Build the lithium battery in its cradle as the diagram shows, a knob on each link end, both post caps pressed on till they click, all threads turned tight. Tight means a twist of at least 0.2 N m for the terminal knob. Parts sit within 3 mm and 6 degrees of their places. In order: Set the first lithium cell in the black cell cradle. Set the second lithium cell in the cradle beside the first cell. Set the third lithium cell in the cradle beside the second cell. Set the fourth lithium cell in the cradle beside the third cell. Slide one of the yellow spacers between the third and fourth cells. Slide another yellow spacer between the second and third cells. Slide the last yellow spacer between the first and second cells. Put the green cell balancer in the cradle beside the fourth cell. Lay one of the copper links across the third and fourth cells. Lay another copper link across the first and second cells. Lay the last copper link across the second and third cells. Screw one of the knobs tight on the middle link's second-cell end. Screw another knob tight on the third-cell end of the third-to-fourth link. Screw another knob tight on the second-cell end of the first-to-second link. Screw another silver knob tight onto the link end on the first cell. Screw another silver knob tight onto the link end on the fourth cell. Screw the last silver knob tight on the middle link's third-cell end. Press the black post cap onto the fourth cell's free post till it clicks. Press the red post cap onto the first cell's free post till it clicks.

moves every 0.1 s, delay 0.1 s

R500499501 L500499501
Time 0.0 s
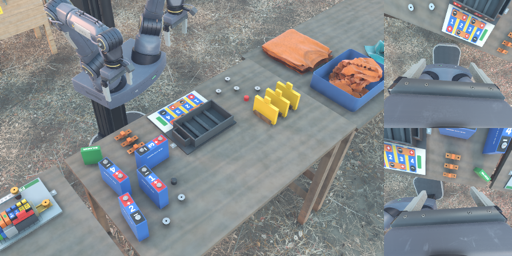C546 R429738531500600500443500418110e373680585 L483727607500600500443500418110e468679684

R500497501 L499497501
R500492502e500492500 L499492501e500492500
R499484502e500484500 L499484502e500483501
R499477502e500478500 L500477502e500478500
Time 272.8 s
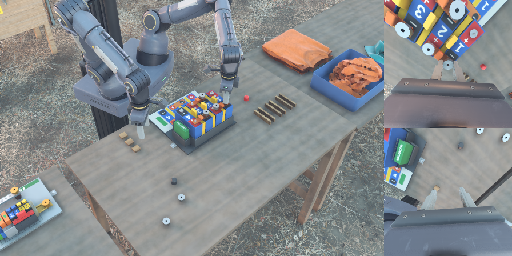C546 R456751492501600500483500401057e402653534 L537767551501600500535499594024e528691627

L498500501500535501510
L498500501500519500508
L498500501500507500500
hold
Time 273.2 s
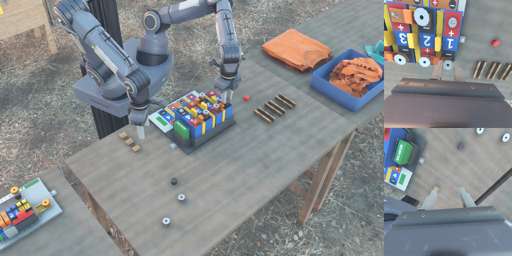C546 R456751492501600500483500401057e402653534 L536767551501600500576499565024e529693628

hold
hold
L500499501
hold
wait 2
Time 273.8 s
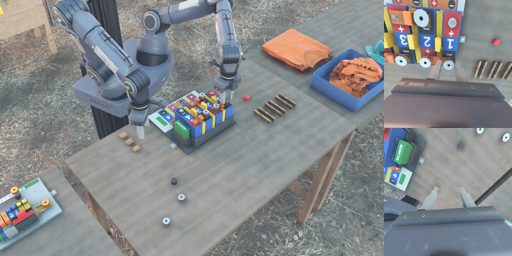C546 R456751492501600500483500401057e402653534 L536767551500600500577500564032e529693628

L500500502500492500500e502503501
L500499502500482500500
L500499502500466500500
L499499501499453500500
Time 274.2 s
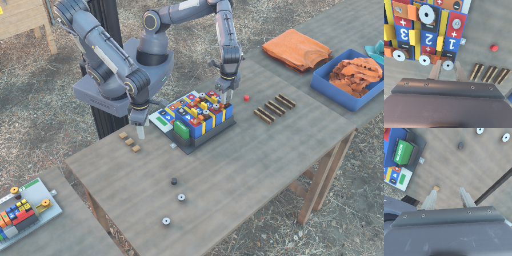C546 R456751492501600500483500401057e402653534 L536767551500600500564500577032e529694628

L499499501499446500500
L499499501500445500500
L500499501500444500500e494493496
L500499501500444500500
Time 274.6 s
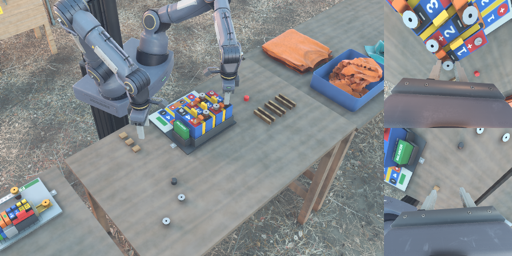C546 R456751492501600500483500401057e402653534 L536767551500600500492500600032e526689627

L499500501500443500500
L499499501500444500500
L499499501500444500500
L500499501500444500500
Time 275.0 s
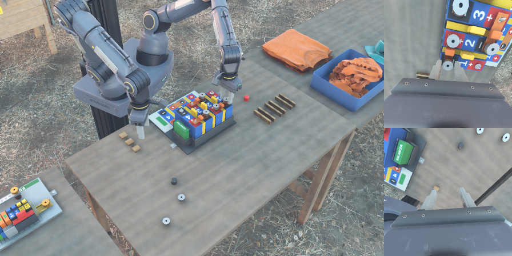C546 R456751492501600500483500401057e402653534 L536767551500600500421500562032e523685625

L500499501500444500500e493493495
L500499501500443500500
L500499502500443500500
L499499501500443500500
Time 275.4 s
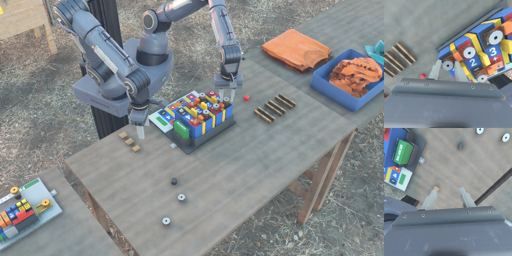C546 R456751492501600500483500401057e402653534 L536767551500600500401500485032e519681623

L499499501500444499500
L499499501500444499500
L499499501499444500500e491494494
L499500501499444500500
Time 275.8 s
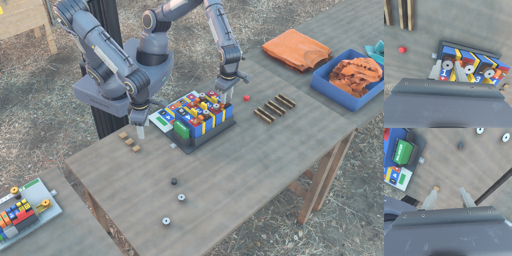C546 R456751492501600500483500401057e402653534 L536767551501600500443501418032e514677620

L500500502500444500500
L499499501500444500500
L500499501500444500500
L500499501499444500500
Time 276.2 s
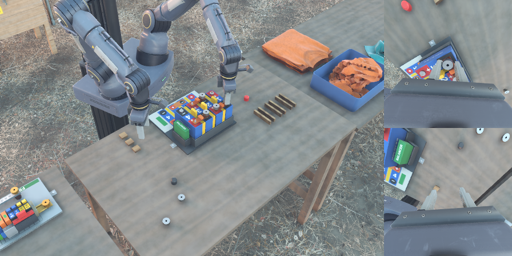C546 R456751492501600500483500401057e402653534 L536767551500600500520500402032e509675617

L500499502499444500500
L499499502500446500500e490497493
L499499502500454500500
L500500501500466500500
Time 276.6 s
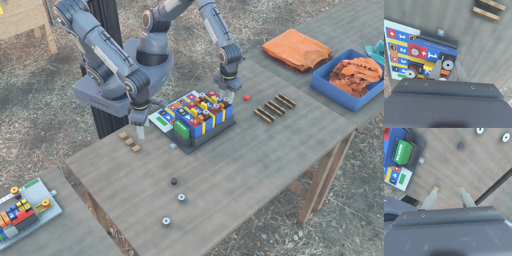C546 R456751492501600500483500401057e402653534 L536767551500600500584500445032e504672614

L500499501500482500500
hold
hold
L499500502500500500468
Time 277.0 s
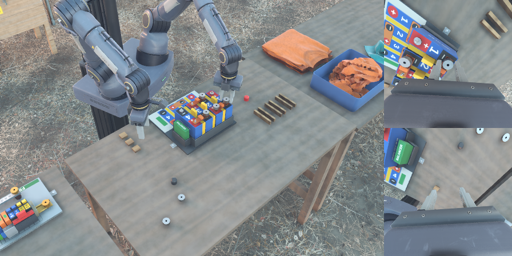C546 R456751492501600500483500401057e402653534 L536767551500600500594500466032e502672612

hold
L500499501
L500499501
hold
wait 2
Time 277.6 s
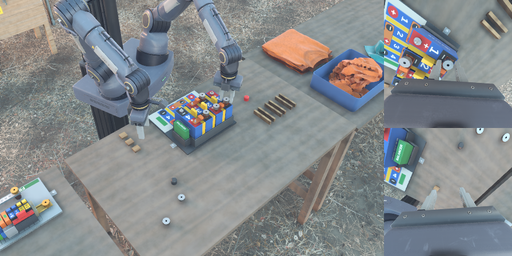C546 R456751492501600500483500401057e402653534 L536767551500600500594500466032e502672612

hold
hold
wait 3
L499499501500524500500
L499499501500547500500
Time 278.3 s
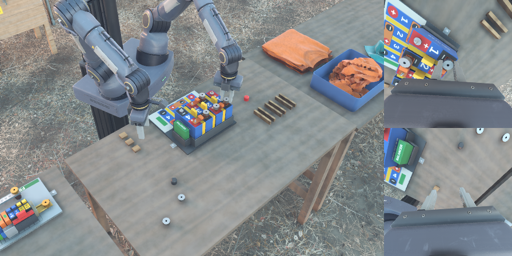C546 R456751492501600500483500401057e402653534 L536767551500600500594500466026e502672612

L499499501499557500500
L499499501499557500500
L500499501500557500500
L500499501500558500500e516508510
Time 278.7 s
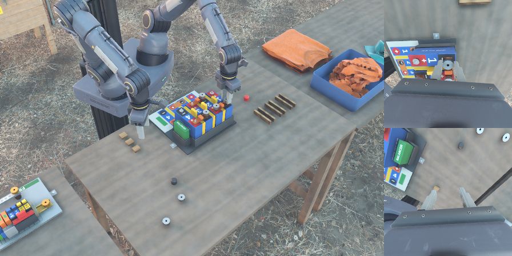C546 R456751492501600500483500401057e402653534 L536767551500600500547500412026e507673616

L500499501500558500500
L500499501500558500500
L500499501500558500500
L500499501500557500500
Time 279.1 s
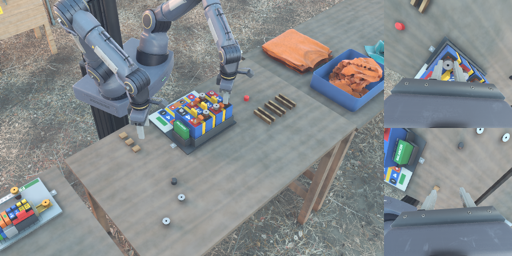C546 R456751492501600500483500401057e402653534 L536767552500600500465500406026e513676619

L499499500500559500500
L499499500500558500500
L499499500500558500500e513512507
L499499500500557500500
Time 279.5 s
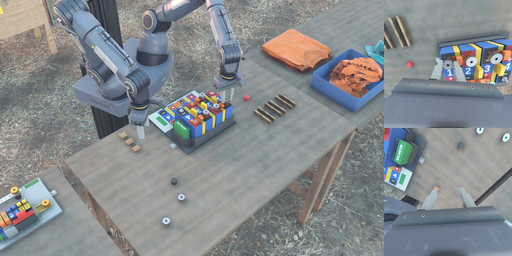C546 R456751492501600500483500401057e402653534 L536767552500600500407500463026e517679622

L499499500500558500500
L499499500500559500500
L499499500500558500500
L499499500500558500500
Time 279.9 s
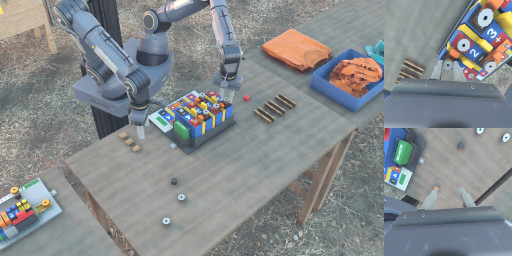C546 R456751492501600500483500401057e402653534 L536767552500600500410500544026e522684625

L499499500500559501500e511513505
L499499500500557501500
L498499501500559500500
L498499501500559500500
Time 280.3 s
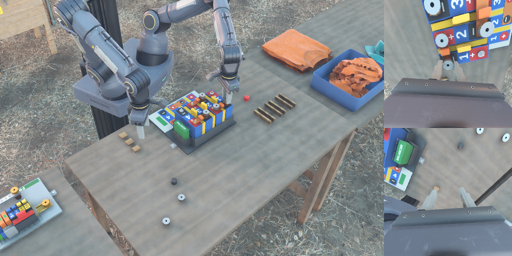C546 R456751492501600500483500401057e402653534 L537767552500600500472500596026e526688627

L498499501500559500500
L498499501500556501500e509514503
L498499501500546501500
L499499501500535500510
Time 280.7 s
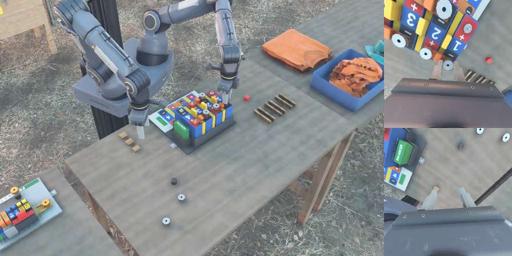C546 R456751492501600500483500401057e402653534 L537767551501600500552500586026e529692628

L499498501500519500506
hold
hold
hold
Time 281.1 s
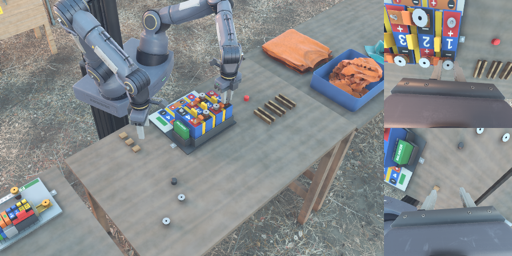C546 R456751492501600500483500401057e402653534 L537767551500600500577500564026e530694628

L499500501
hold
hold
hold
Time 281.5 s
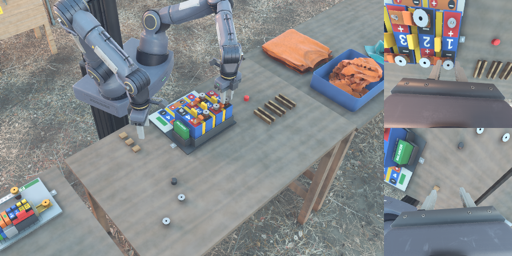C546 R456751492501600500483500401057e402653534 L536767551500600500577500564032e530694628

L499499501500477500500
L499499501500454500500
L500499501500443500500e494491498
L500499502500441500500
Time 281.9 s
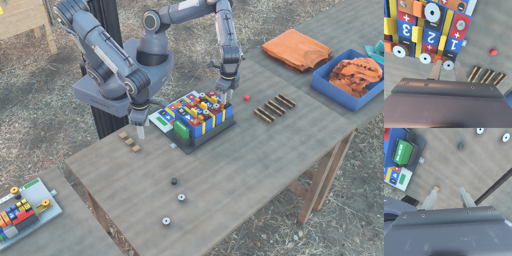C546 R456751492501600500483500401057e402653534 L536767551500600500553500585032e529692628

L500499502500441500500
L499499501500442500500
L499499501500442499500e493492496
L500499501500443499500
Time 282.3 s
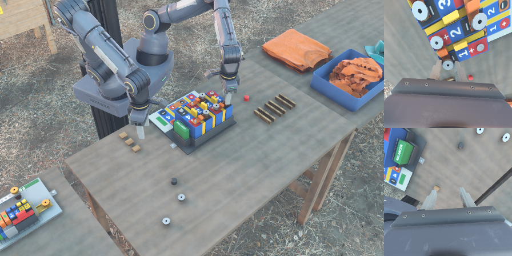C546 R456751492501600500483500401057e402653534 L536767551500600500472500596032e525688626

L500499501499442500500
L500499501499442500500
L499499501500443500500
L499499501500443500500
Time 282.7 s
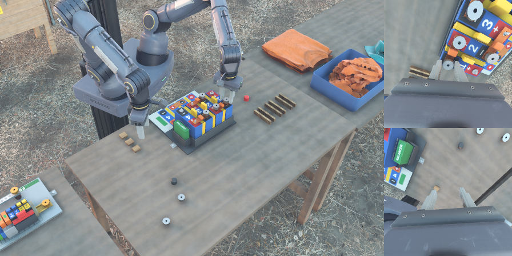C546 R456751492501600500483500401057e402653534 L536767551500600500410500543032e522684625

L499499501500443500500
L499499502500442500500e492493495
L500499501500443500500
L500500502500441500500
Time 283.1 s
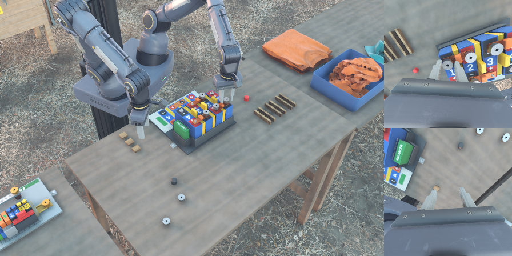C546 R456751492501600500483500401057e402653534 L536767551500600500411500453032e517679622

L500499501499441500500
L499499501499443500500
L499499501500443500500
L499500501500442500500
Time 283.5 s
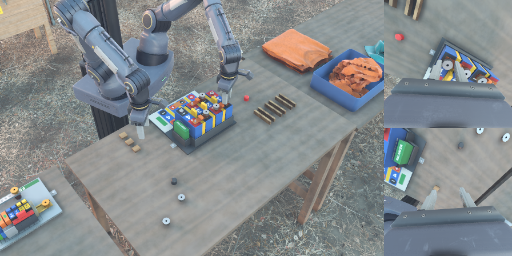C546 R456751492501600500483500401057e402653534 L536767551500600500466500406032e513676619

L500499501500442500500
L500499502500443500500e490496493
L500499501500442500500
L500499502499444500500
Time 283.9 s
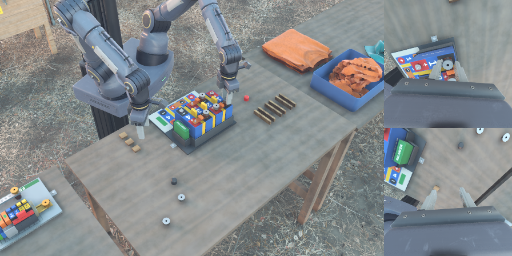C546 R456751492501600500483500401057e402653534 L536767551500600500547500412032e507674616

L499499501499453499500
L499499501500465500500
L499500501500482500500
L500500502500494500500
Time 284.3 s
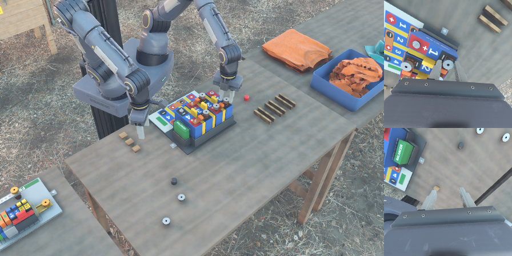C546 R456751492501600500483500401057e402653534 L536767551500600500592500461032e503672613

hold
L500499501500500500468
hold
hold
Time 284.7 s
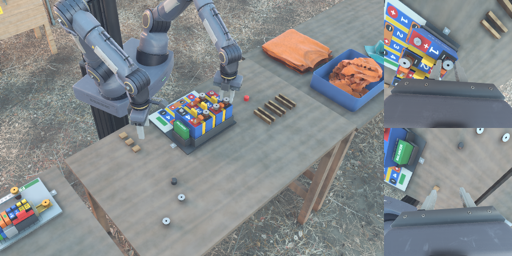C546 R456751492501600500483500401057e402653534 L536767551500600500594500466032e502672612

hold
hold
hold
L499499502500523500500
L499499502500547500500
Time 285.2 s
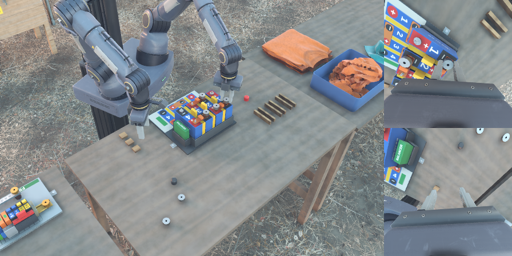C546 R456751492501600500483500401057e402653534 L536767551500600500594500466026e502672612

L499499502500558500500
L500499502500557500500e516507510
L500499501500558500500
L500499501500557500500
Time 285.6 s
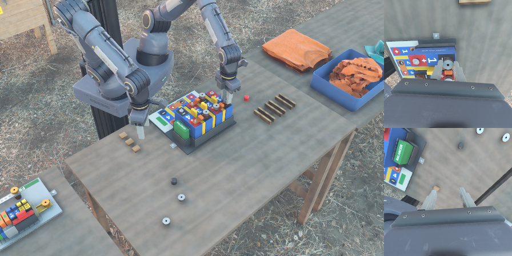C546 R456751492501600500483500401057e402653534 L536767551500600500546500411026e507674616

L500499501500558500500
L500499501500558500500
L500499501500558500500
L500499500500559500500e515511508
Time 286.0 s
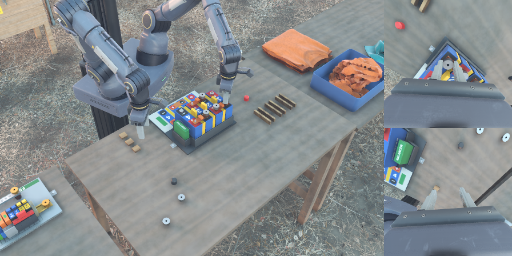C546 R456751492501600500483500401057e402653534 L536767552500600500466500406026e512676619

L500499500500558500500
L500499500500558500500
L500499500500558500500
L499499500500557500500
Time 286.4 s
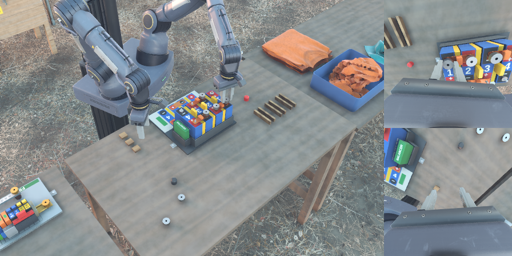C546 R456751492501600500483500401057e402653534 L536767552500600500407500464026e518680623

L499499500499558500500
L499499500499559500500
L499499500500559500500e512513505
L499499500500557500500
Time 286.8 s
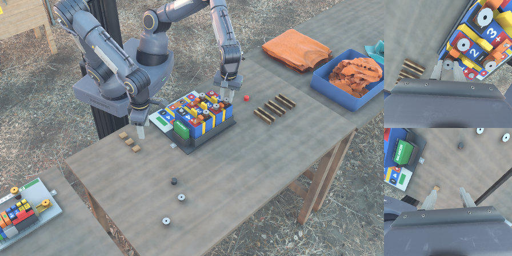C546 R456751492501600500483500401057e402653534 L537767552500600500411500545026e522684625

L498499500500558500500
L498499500500558501500
L498499500500558501500
L498499501500558501500
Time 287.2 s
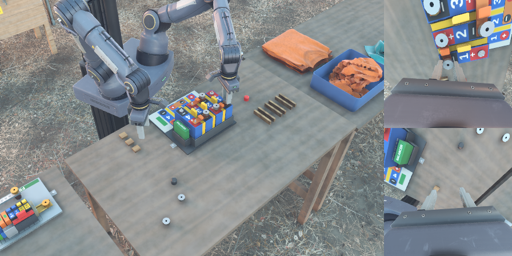C546 R456751492501600500483500401057e402653534 L537767552501600500473500596026e526688627

L498499501500558500500e509513504
L498499501500556500500
L498499501500546500500
L498499501500535501510
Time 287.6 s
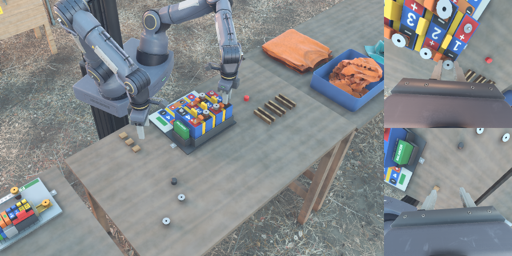C546 R456751492501600500483500401057e402653534 L537767551501600500552500586026e529693628

L498499501500519501506
L498499501500507500500
hold
hold
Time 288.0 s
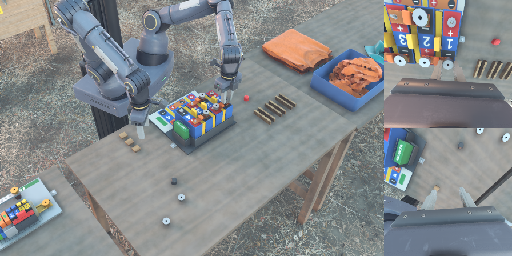C546 R456751492501600500483500401057e402653534 L536767551500600500577500564030e530694629

L500499501
hold
hold
hold
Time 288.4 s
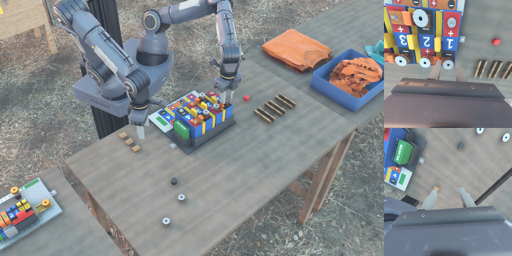C546 R456751492501600500483500401057e402653534 L536767551500600500577500564032e530694628

L499499502500476500500
L499499502500453500500e496494498
L500499501500443500500
L500500501500443500500
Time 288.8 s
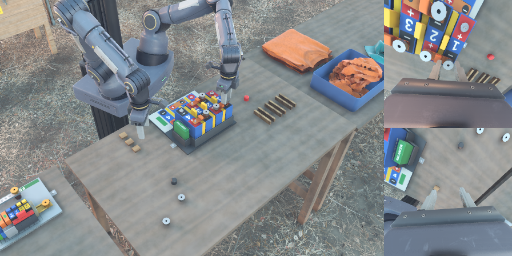C546 R456751492501600500483500401057e402653534 L536767552500600500544500590032e529693628

L500499501500441500500
L499499501500442500500
L500499501499443500500e493491497
L500499501500443500500
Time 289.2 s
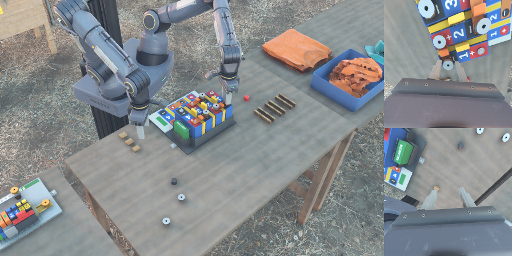C546 R456751492501600500483500401057e402653534 L536767551500600500453500588032e525687626

L499499501500442500500
L499499501500442500500
L499499502500443500500e493492496
L500499502500442500500
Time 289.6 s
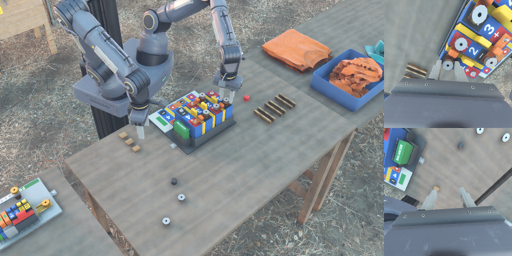C546 R456751492501600500483500401057e402653534 L536767551500600500406500533032e522684625

L500499501500443500500
L499499501500442500500
L499499501500443500500
L499500501500442500500
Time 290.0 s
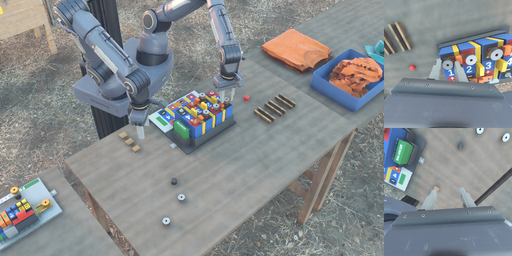C546 R456751492501600500483500401057e402653534 L536767551500600500412500453032e518680622

L500499501500441500500e490494494
L500499501500441499500
L500499502500442500500
L499499501499442500500
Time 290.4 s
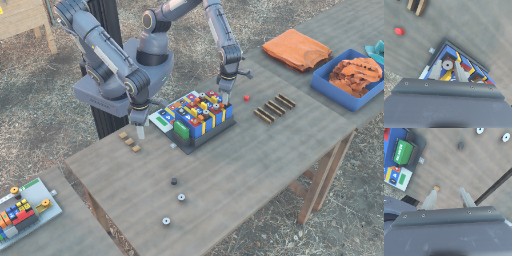C546 R456751492501600500483500401057e402653534 L536767551500600500486500401032e512676618

L499499501499442500500
L499500501500443500500
L500500502500443500500e490497492
L500499501500444500500
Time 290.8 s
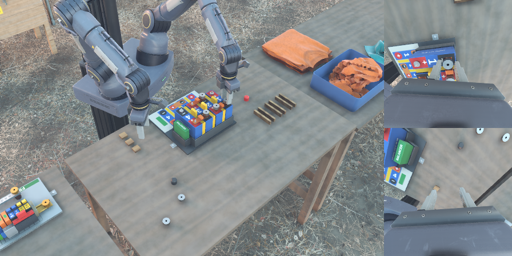C546 R456751492501600500483500401057e402653534 L536767551500600500556500417032e507673616

L500499502500453500500
L499499501500466500500
L499499501500482500500
L500499501500493500500
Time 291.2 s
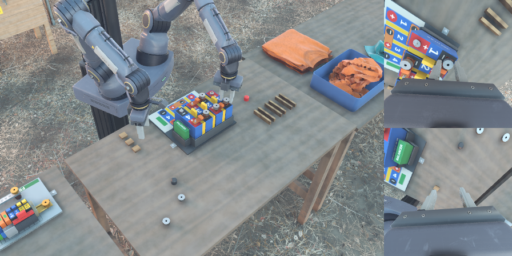C546 R456751492501600500483500401057e402653534 L536767551500600500593500464032e503672613

hold
L500500502500500500468
hold
hold
hold
